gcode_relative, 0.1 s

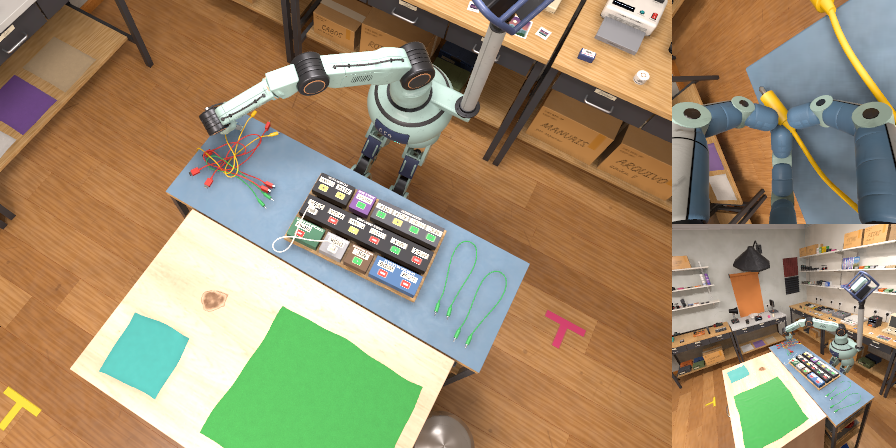R 361 -520 6, -49 -29 -82, 70 43 -57, 9, tips 0 -14 131, 12 5 132, -10 3 132. Base. Camera 1095 351 1626, -34 -18 -92, -52 85 2

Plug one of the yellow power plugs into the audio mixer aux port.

G91 G1 X0.1 Y0.1 Z6.3 A0.0 B0.0 C0.0 S0.0
M100 (thumb) 0.0 0.9 -0.2
M100 (index) -1.9 -1.2 -0.8
M100 (middle) 1.2 -0.5 -0.9
